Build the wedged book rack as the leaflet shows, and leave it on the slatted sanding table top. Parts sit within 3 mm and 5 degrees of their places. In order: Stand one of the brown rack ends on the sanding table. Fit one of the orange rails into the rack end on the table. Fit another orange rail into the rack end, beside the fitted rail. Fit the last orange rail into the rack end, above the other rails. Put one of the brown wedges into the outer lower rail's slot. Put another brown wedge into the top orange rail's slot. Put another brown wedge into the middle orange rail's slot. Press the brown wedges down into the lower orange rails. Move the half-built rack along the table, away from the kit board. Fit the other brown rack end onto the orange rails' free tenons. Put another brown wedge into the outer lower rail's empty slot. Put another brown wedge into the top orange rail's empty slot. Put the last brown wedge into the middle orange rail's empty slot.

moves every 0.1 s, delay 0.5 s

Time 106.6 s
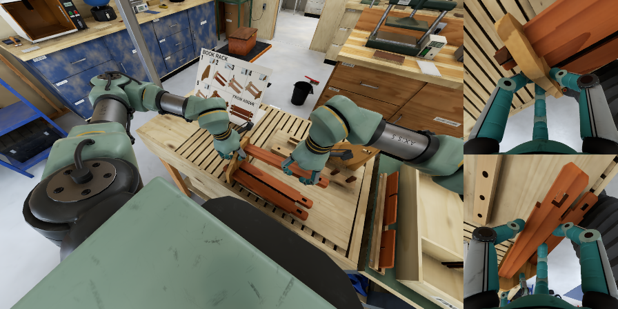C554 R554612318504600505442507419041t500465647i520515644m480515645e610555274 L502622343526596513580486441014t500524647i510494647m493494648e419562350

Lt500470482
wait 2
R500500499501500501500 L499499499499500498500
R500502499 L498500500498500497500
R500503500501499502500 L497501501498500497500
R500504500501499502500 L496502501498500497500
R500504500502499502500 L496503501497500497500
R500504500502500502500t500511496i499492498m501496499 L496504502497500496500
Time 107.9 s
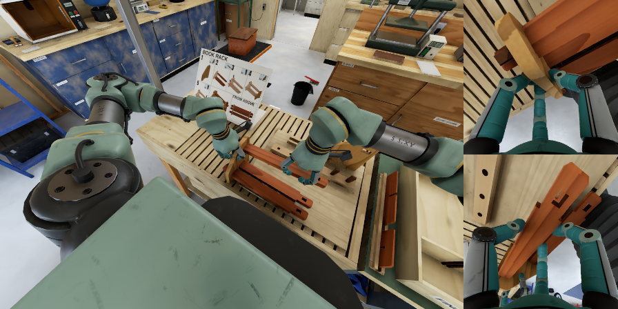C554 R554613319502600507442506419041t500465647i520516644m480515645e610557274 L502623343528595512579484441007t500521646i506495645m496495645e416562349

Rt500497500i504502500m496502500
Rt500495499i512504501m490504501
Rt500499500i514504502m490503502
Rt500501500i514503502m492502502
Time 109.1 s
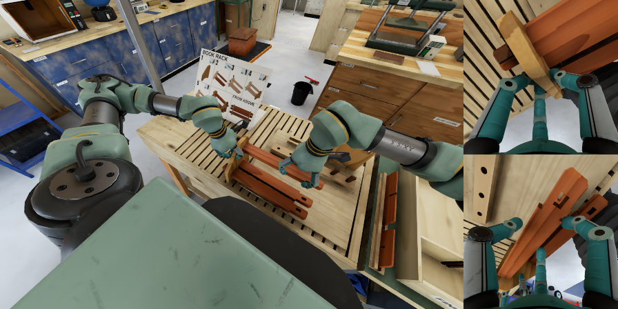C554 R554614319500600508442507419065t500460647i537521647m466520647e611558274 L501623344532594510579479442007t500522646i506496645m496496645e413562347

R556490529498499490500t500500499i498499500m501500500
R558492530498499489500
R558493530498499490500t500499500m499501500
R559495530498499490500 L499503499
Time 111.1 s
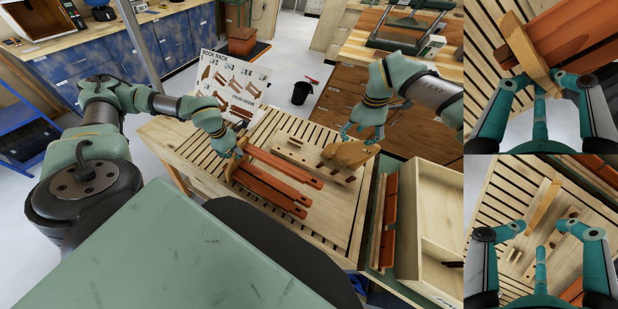C554 R613603351531595501449517416052t500466646i530517647m471517646e602541280 L501623344532594510579479442007t500522646i506496645m497496645e413562347

hold
hold
hold
hold
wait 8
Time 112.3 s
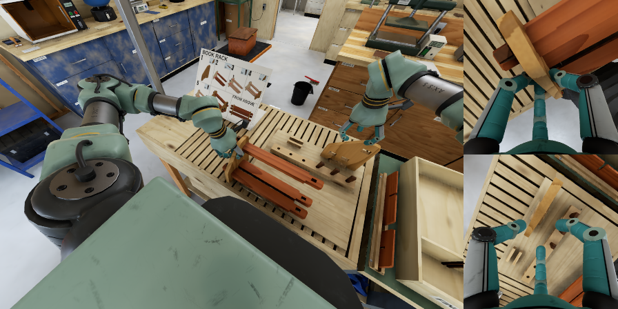C554 R613603351531595501449517416052t500466646i530517647m471517646e602541280 L501623344532594510579479442007t500522646i506496645m497496645e412562347

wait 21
R503509498i499499500m501499500
R506520497t500502500i496497499m504498499
R509530497500500499500t500513496i483490494m517490494
R511533497t500503500i496498499m504498499
R511531498t500512496i485492494m515491494e497527502
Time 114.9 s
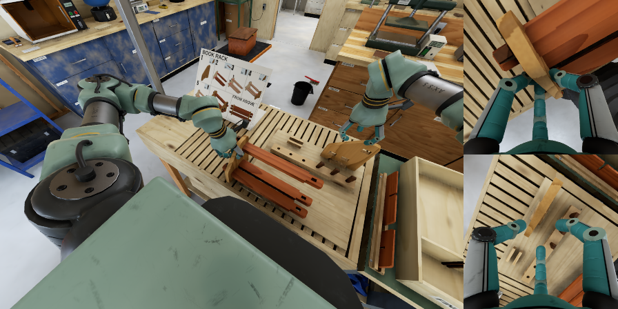C554 R613603351531595501449517416052t500466646i530517647m471517646e602540280 L501623344532594510579479442007t500522646i506496645m497496645e412562347

R509527498t500495502i507504503m493504503
R506519498
Ri510506504
hold
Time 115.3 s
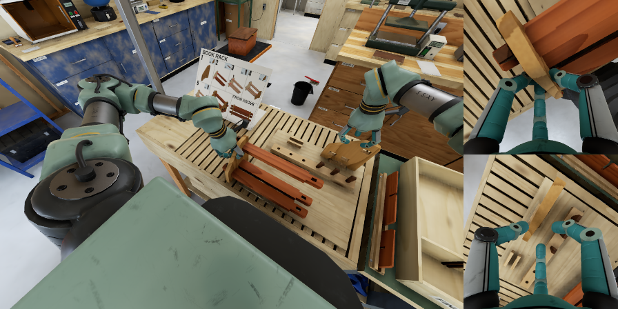C554 R615610351531595501449518416033t500473644i521512644m480512644e603544280 L501623344532594510579479442007t500522646i506496645m497496645e413562347

Rt500503501i497498501m503498501
hold
Rt500505500i495497500
Rt500506500i495497500m505497500
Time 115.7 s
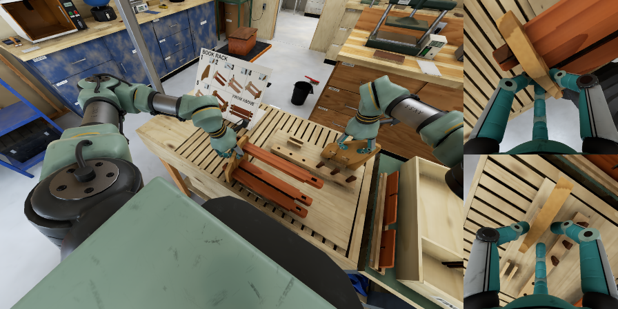C554 R618618351532595501449518416041t500470646i524514646m476514646e603551280 L501623344532594510579479442007t500522646i506496645m497496645e412562347

Rt500506500i495497500m505497500
Rt500505500i495497500m505497500
Rt500499500i494497500m505497500
Ri494497500m505497500
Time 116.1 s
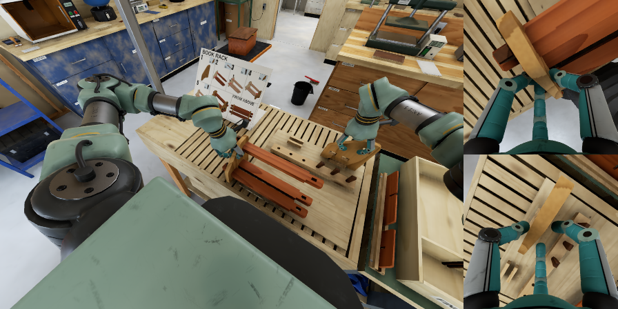C554 R618619351532595501449518416038t500472647i523513647m477513647e603551280 L501623344532594510579479442007t500522646i506496645m497496645e412562347

Ri494497500m505497500
Ri494496499m505497499
Ri494496499m506497499
Ri495496499
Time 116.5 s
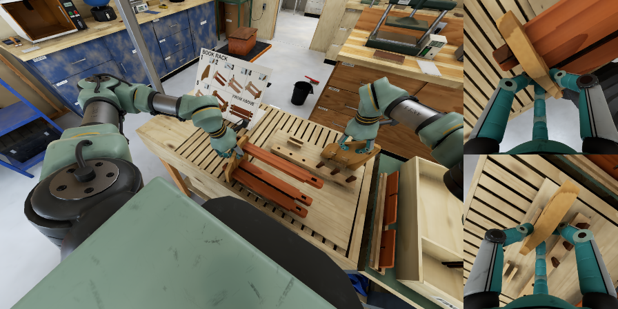C554 R618619351532595501449518416025t500479647i518510647m482510647e603551280 L501623344532594510579479442007t500522646i506496645m497496645e412562347

Ri495497500m504497500
Ri495497500m504497500
Rm504497500
Rt500503499i497498498m502499499
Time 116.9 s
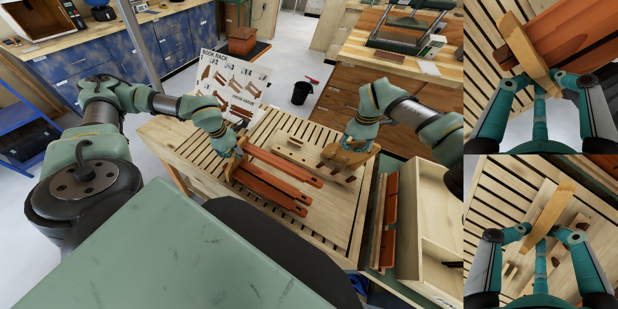C554 R618619351532595501449518416018t500476647i511507647m488507647e603551280 L501623344532594510579479442007t500522646i506496645m497496645e412562347

Rt500515494i484490488m515491489
Rt500526487i472483475m528484476
R499497498t500533480i465479463m534480465
R500488499t500532481i466479464m533480466
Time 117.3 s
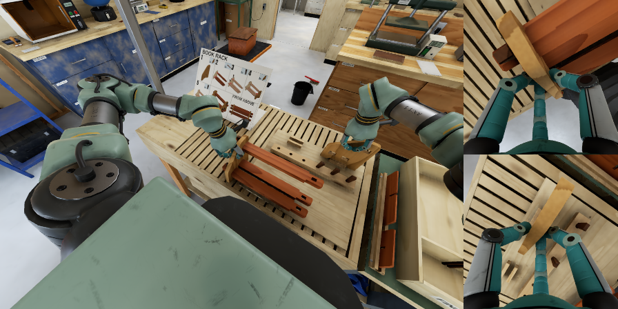C554 R618619351532595501449518416012t500474647i507505648m492505647e603551280 L501623344532594510579479442007t500522646i506496645m497496645e413562347

R500477499
R500463500
R500456499
R499457498t500529483
R500463498
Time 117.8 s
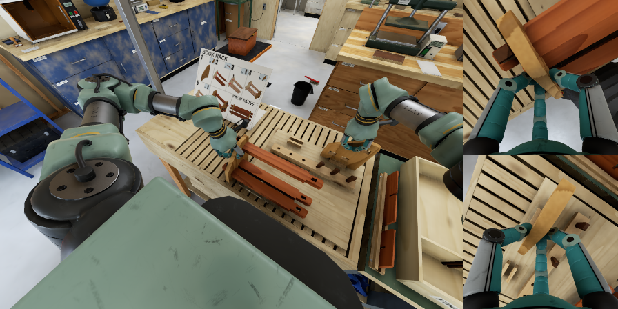C554 R618619351532595500449517416008t500478646i504505646m495505646e603551280 L501623344532594510579480442007t500522646i506496645m497496645e412562347

R499476498
hold
R499495498
hold
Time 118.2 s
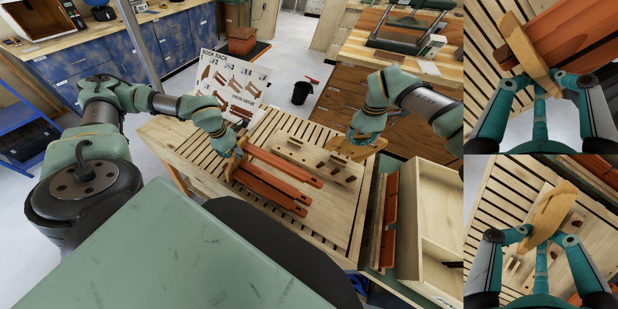C554 R618609351532595501449518416007t500479645i504505646m495505646e603546280 L501623344532594510579480442007t500522646i506496645m497496645e412562347

hold
hold
hold
R499497497
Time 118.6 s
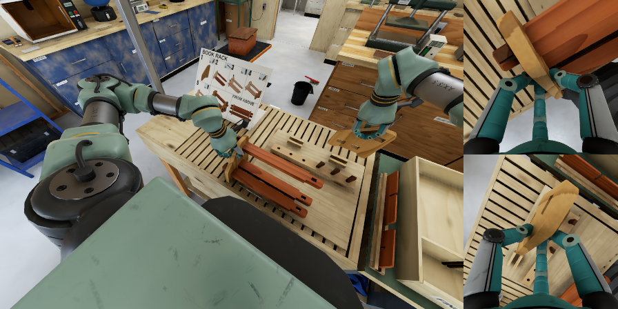C554 R618601351532595501449518416007t500479645i504505646m495505646e603540280 L501623344532594510579480442007t500522646i506496645m497496645e412562347

hold
hold
hold
hold
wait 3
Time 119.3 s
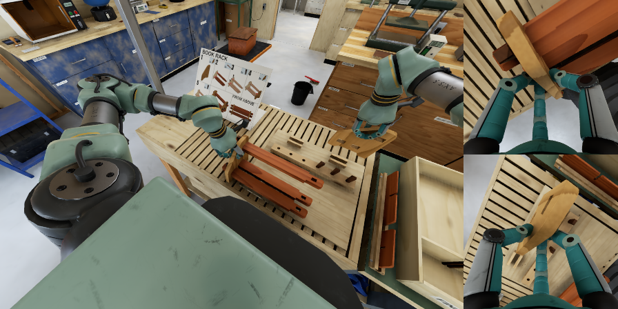C554 R618601351532595501449518416007t500479645i504505646m495505646e603540279 L501623344532594510579480442007t500522646i506496645m497496645e412562347

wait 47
R498498493500496500500 L497503498498501500500
R496497488499491500500 L496503498498501499500
R493496481498485500500
R490495475497481500500
R489496471496478500500 L498503497499500500500
R489496470495477500500
R489496470495477500500 L498503497499500500500
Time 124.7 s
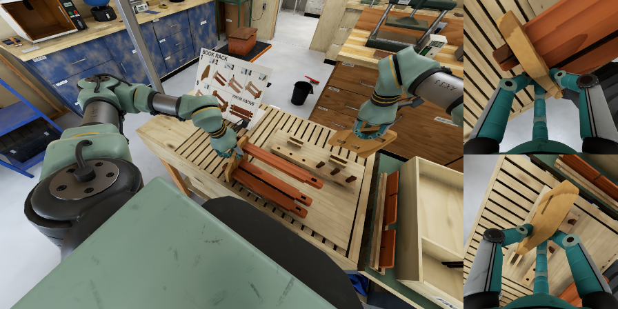C554 R617601350532595501451518415007t500479645i504505646m495505646e604540279 L501623344532594509579479442007t500522646i506496645m496496645e412561347

R488496470496477500500
R488496470496477500500
R488496470496476499500
R488495470495476499500e515497479
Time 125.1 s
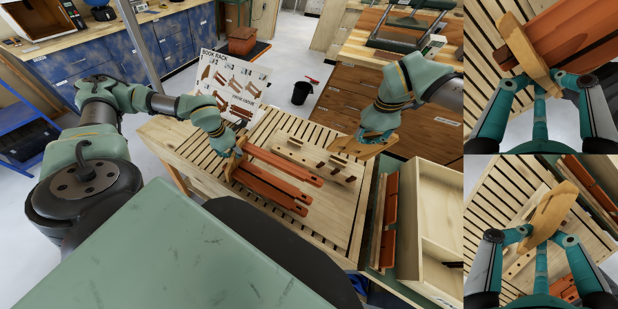C554 R615600343531595505470515406007t500479645i504505646m495505646e611537272 L500623345533594509578478442007t500522646i506496645m497496645e411561346

R488496470495476499500e514498480
R488496471495477500500e513497480
R488496470496477500500
R485498470496477500500
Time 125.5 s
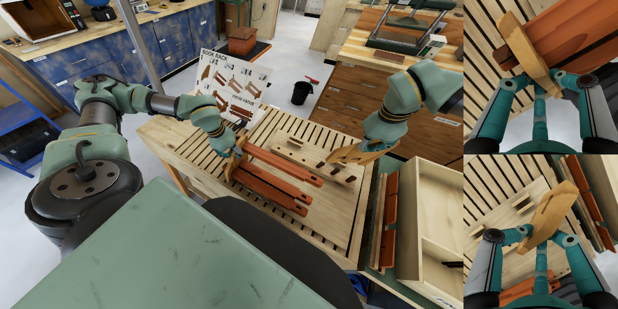C554 R611600334530595508495510401007t500479645i504505646m495505646e618534264 L500623345533594509578478442007t500522646i506496645m497496645e411561346

R482500469496476499500
R478504468496476499500
R474507467496477498500
R470510467496477498500
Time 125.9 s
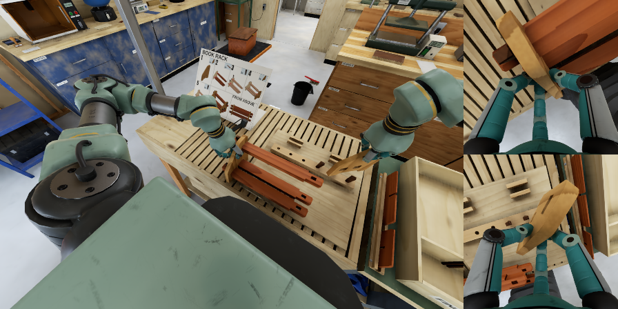C554 R607599325528595511521505402007t500479645i504505646m495505646e622533257 L500623345533594509578478442007t500522646i506496645m497496645e411562346

R467512466496477498500
R466514466496477498500
R465514466497477498500
R465515468497478498500
